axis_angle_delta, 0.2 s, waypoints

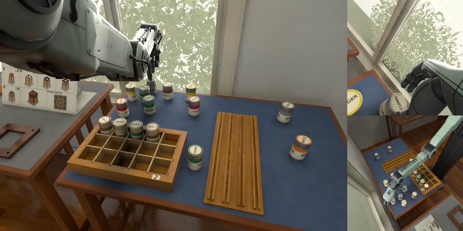R 814 319 119, 0 0 -100, 88 48 0, 57, tips 19 18 149, 31 94 150, 8 95 150, -14 48 80. Base. Camera -22 -220 622, 71 35 -61, 43 -90 -3

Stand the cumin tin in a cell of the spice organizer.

position: 0.0 0.0 -0.4; gripper: 5.7; thumb: 0.0 0.0 0.0; index: 0.0 0.0 0.0; middle: 0.0 0.0 0.0; ring: 0.0 0.0 0.0
base: 0.0 0.0 0.0
